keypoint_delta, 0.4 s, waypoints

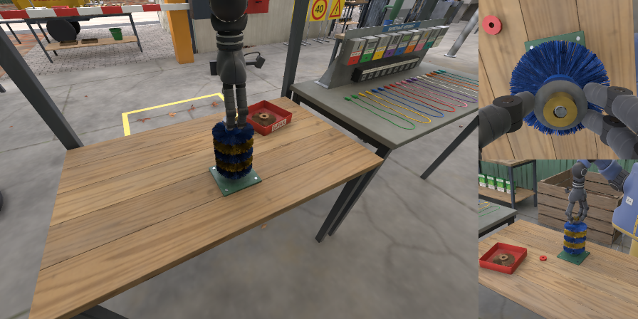R -20 288 494, 1 100 0, 22 0 -98, 47, tips 0 -35 177, 15 35 178, -15 35 178. Camera 535, 0 68 73, 100 0 0

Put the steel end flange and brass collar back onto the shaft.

R500514500504499485497499514t500510497i500492498m500491498
